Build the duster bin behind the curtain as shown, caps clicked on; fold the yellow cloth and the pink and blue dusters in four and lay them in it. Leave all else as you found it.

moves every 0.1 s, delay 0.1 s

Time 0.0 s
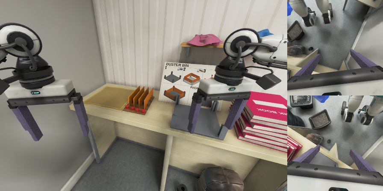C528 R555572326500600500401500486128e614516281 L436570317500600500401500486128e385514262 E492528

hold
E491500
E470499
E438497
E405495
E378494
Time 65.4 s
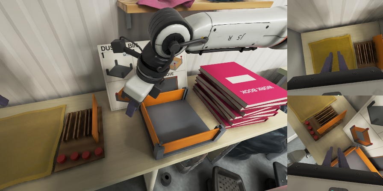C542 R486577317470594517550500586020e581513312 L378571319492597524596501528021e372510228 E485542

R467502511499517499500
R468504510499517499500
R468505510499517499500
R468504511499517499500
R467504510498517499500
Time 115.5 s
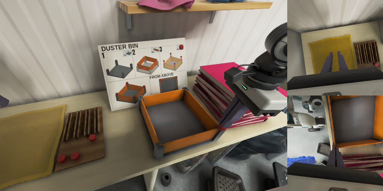C542 R567585309500600501498499600002e630535272 L378571319493597525596500528021e372511229 E485542

hold
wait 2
R501512500
R501508500
R500503500
R500498500
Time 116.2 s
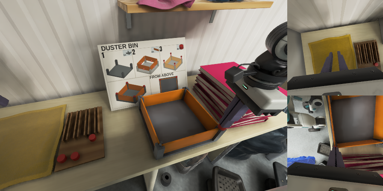C542 R566584309500600500498500600002e630535272 L378571319493597524596500528021e372510228 E485542

R500497500
R500497500
R500498500
hold
hold
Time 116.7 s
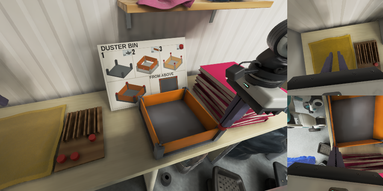C542 R566583308500600500498500600002e630534272 L378571319492597524596500528021e372510228 E485542

hold
R500501500500499500531
hold
hold
hold
hold
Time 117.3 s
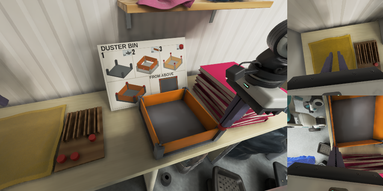C542 R566583308500600500497500600008e630534272 L378571319492597524596500528021e372510228 E485542

R500502500
R500505500
R500507500
R500508500
R500508500
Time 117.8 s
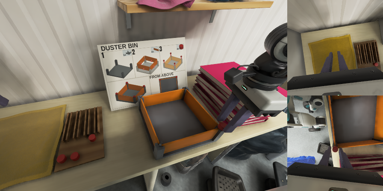C542 R566586308500600500498500600033e630535272 L378571319492597524596500528021e372510228 E485542

R500507500
R500505500
hold
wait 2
R500500501500500500497
R500500501500500500496
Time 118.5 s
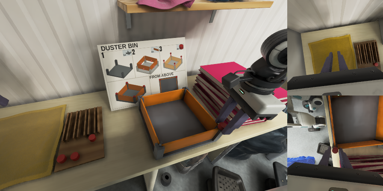C542 R566588308500600500498500600033e630535271 L378571319492597524596500528021e372510228 E485542

R500500500
R500500499500500499497
hold
R500500500500500500497
hold
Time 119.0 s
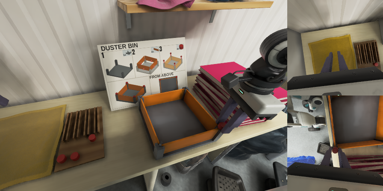C542 R566588308501600500498500600026e630535272 L378571319492597524596500528021e372510228 E485542

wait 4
R500499500
R500498500
R500497500
hold
R500497500
hold
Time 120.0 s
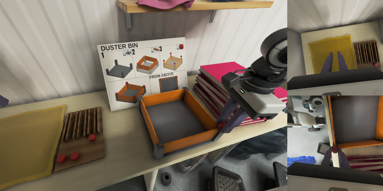C542 R566588308500600500498500600025e630535272 L378571319492597524596500528021e372510228 E485542

hold
hold
R500500500
hold
hold
hold
R500500500500500500512
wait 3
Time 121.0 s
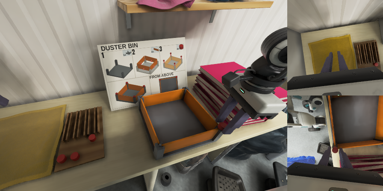C542 R566587308500600500498500600037e630535272 L378571319492597524596500528021e372510228 E485542

hold
hold
R499493500
R498484500
R495477500
R490475499
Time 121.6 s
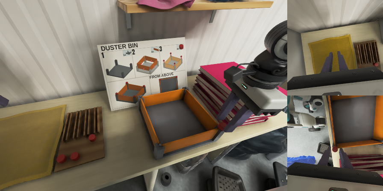C542 R566583308500600500498500600037e630535273 L378571319492597524596500528021e372510228 E485542

R475481496500498500500
R460491494500497500500
R453498494500497500500
R452500494499497500500e470483538
R452500493500497501500
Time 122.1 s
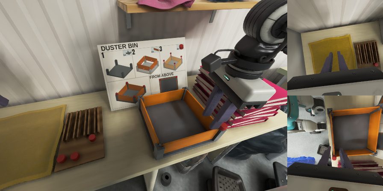C542 R548576306501600500494500600037e620528288 L378571319492597524596501528021e372510228 E485542

R452500493500497501500
R452500493500497501500
R452500494500497501500
R452500494500496501500e454487524
R452500494500496501500
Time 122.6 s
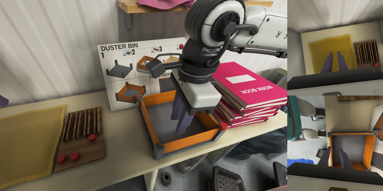C542 R521576302501600500488500599037e598521306 L378571319492597524596501528021e372510228 E485542

R452500494500497501500
R452500493500497501500
R452501494500497500500
R452502494500497501500
R453505493500497501500
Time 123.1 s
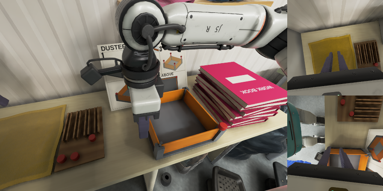C542 R495576298501600500482500598037e570516315 L378571319492597524596501528021e372510228 E485542

R454508493500497501500e455498500
R453510494
R453510494501498501500
R454510494500497501500
R454510494500497501500
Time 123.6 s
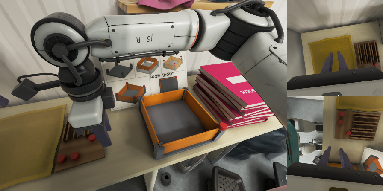C542 R469581294501600500477500597037e544516315 L378571319492597524596501528021e372510228 E485542

R453511494
R453511494501498501500
R455514494501497501500
R461519495
R476525498500499501500
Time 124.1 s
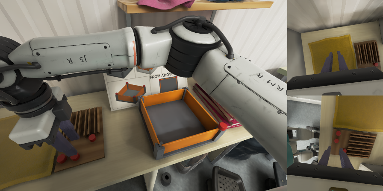C542 R444588290501600500473500596037e519520306 L378571319492597524596501528021e372510228 E485542

R490528500
R498525501
R500518501
R501510501
hold
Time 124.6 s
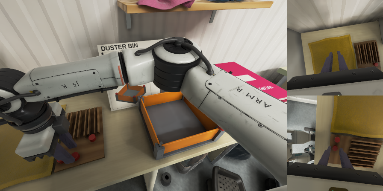C542 R440600290500600500472500596037e513527304 L378571319492597524596500528021e372510228 E485542

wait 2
R500500500
R500503500
R500505500
R500506500
R500506500
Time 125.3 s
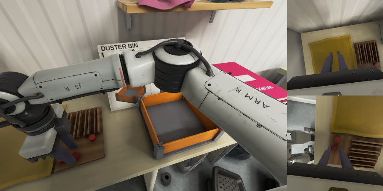C542 R440602290500600500472500596037e514528304 L378571319492597524596500528021e372510228 E485542

R500506500
R500505500
R500505499
R500506499
R500506500
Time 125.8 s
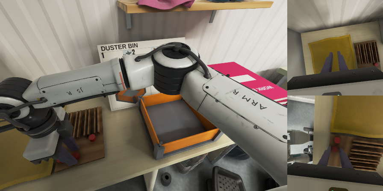C542 R440605290500600500472500596037e513530304 L378571319492597524596500528021e372510228 E485542

R500504500
R500502500
R500501500
hold
hold
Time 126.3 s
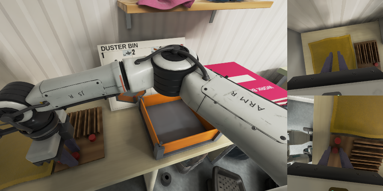C542 R440607290500600500472500596037e513531304 L378571319492597524596500528021e372510228 E485542

R500500500501500500497
R500500500501500500496
hold
R500500500500500500497
hold
R500500500499500500497
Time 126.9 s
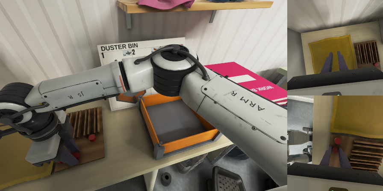C542 R440607290500600501472499596030e513530304 L378571319492597524596500528021e372510228 E485542

hold
R500500501500500500497
hold
R500500500500500500497
hold
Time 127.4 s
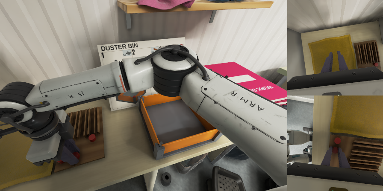C542 R440607290500600500472500596024e513531304 L378571319492597524596500528021e372510228 E485542

hold
R500500500500500500496
R500500500500500500508
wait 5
R501493500
R501485500
R502477501
R503470500
R505461501
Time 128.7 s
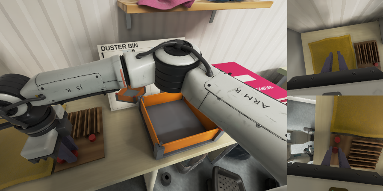C542 R440601290500600500472500596024e514528305 L378571319492597524596500528021e372510228 E485542

R508457501
R520464501
R534475501
R543486501500500500500
R547494500
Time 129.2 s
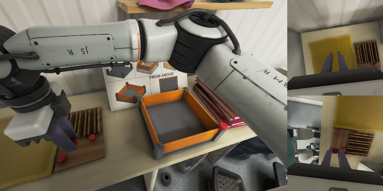C542 R449582291499600501472499596024e523517308 L378571319493597524596500528021e372510228 E485542

R549497500
R549497500
R549498500
R549500501e546499506
R549501501e547500503
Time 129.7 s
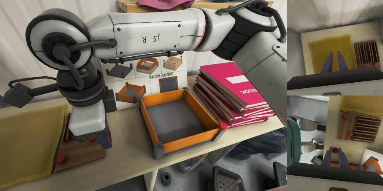C542 R475579291499600501472499596024e547516315 L378571319493597524596500528021e372510228 E485542

R549501501e547501500
R549501501
R548502501
R541506501
R530510501
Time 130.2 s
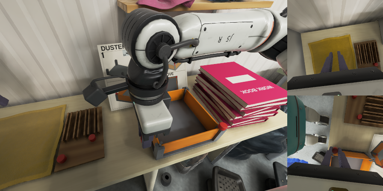C542 R502579292499600501472499596024e574517315 L378571319493597524596500528021e372510228 E485542

R517514500
R507515500
R502509500
hold
hold
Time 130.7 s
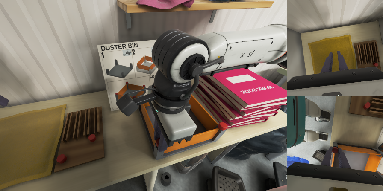C542 R511585292500600500472500596024e583521313 L378571319493597524596500528021e372510228 E485542

hold
R500501500
R500501499
R500501499
R500502500
R500502500
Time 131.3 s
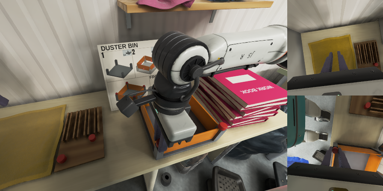C542 R511586292500600500472499596024e583521314 L378571319492597524596500528021e372510228 E485542

R500502500499500500500
hold
R500502500
hold
R500502500
